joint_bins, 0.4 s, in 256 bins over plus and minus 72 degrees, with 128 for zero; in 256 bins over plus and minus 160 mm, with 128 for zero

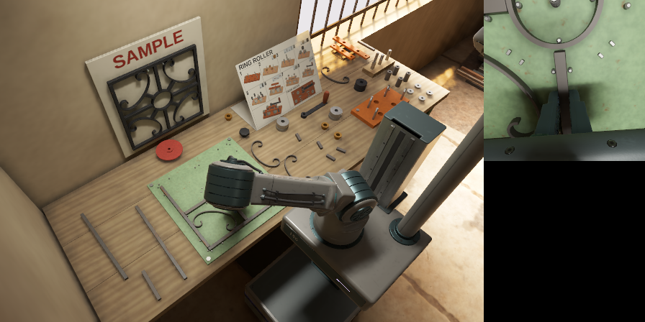R joints 20 57 -50 136 93 39 -54, 206 -308 26, 0 -3 -100, -100 2 0, 11. Torso joints 582. Base. Camera 612 193 1134, -40 -47 -79, -76 65 0

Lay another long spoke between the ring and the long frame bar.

130 129 129 126 124 130 131 0 128 128 128 128
